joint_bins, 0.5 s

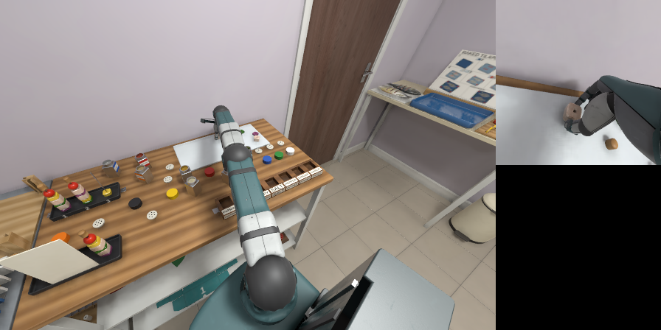R joints 27 72 28 42 19, 794 -351 892, 14 15 -98, 73 -68 -1, 21, tips 15 21 124, 15 72 125, 6 44 74. Torso joints 565. Base. Head -42 44. Camera 1 118 1521, 54 -48 -69, -67 -74 0

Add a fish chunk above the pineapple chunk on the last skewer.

128 127 130 126 128 6 128 132 128 128 123 127 128 128 127 128 128 128 128 128 128
